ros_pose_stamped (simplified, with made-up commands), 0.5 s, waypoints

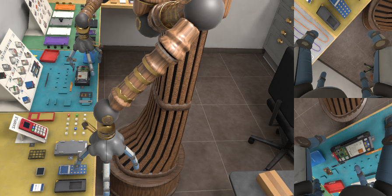R 395 -170 906, -2 -1 -100, 94 33 -3, 139, tips 0 -83 179, 146 0 157, 0 76 179, -146 0 158. L 262 686 1020, 0 0 -100, 0 -100 0, 195, tips 0 110 179, 110 0 179, 0 -110 179, -110 0 179. Base. Camera 255 1367 1937, -13 -76 -64, -99 9 9
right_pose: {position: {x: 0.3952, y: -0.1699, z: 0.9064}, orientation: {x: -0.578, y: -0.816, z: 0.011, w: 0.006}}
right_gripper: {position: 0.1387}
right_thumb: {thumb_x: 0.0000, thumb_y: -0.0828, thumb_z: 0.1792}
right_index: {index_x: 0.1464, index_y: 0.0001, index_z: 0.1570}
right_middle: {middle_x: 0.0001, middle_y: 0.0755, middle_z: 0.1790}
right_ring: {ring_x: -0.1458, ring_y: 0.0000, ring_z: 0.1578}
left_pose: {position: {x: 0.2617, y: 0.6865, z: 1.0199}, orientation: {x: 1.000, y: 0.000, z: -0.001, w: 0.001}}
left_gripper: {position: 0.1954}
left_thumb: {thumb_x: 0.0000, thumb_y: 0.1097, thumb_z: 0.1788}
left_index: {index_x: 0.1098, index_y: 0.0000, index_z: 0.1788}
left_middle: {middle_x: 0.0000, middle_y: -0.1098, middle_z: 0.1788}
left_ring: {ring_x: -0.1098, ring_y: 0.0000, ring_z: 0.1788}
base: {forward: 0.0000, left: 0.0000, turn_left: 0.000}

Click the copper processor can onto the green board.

right_pose: {position: {x: 0.4019, y: -0.1593, z: 0.9114}, orientation: {x: -0.490, y: -0.872, z: 0.011, w: 0.007}}
right_gripper: {position: 0.1028}
right_thumb: {thumb_x: 0.0000, thumb_y: -0.0663, thumb_z: 0.1792}
right_index: {index_x: 0.1465, index_y: 0.0001, index_z: 0.1569}
right_middle: {middle_x: 0.0001, middle_y: 0.0528, middle_z: 0.1791}
right_ring: {ring_x: -0.1451, ring_y: 0.0000, ring_z: 0.1583}
left_pose: {position: {x: 0.2619, y: 0.6864, z: 1.0197}, orientation: {x: 1.000, y: 0.000, z: -0.001, w: 0.000}}
base: {forward: 0.0001, left: 0.0001, turn_left: 0.000}
